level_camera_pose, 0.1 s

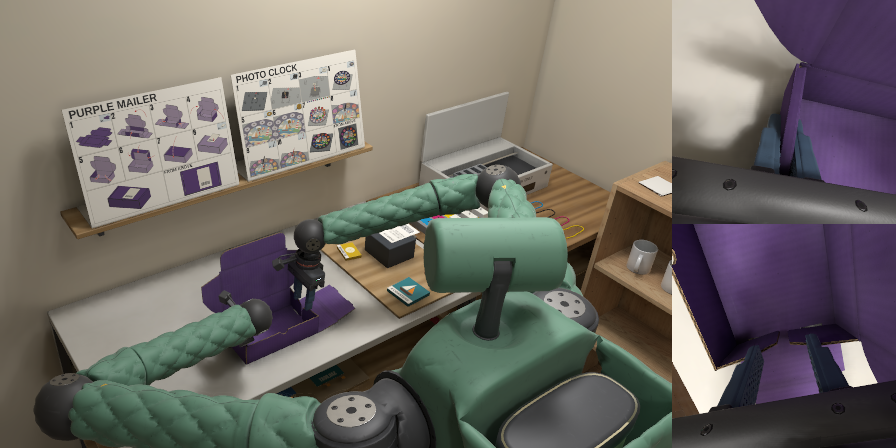R -41 1214 1459, -8 100 -5, -58 -1 81, 45. L -229 1253 1352, -38 77 52, 81 0 58, 9. Base. Camera 1285, 2 55 84, 100 -4 0
R490803615492600495442499581045 L443813588462577552581500558009 B500500500

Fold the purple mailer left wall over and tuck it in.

R490806614493600495442500581047 L442815588463577552581500558007
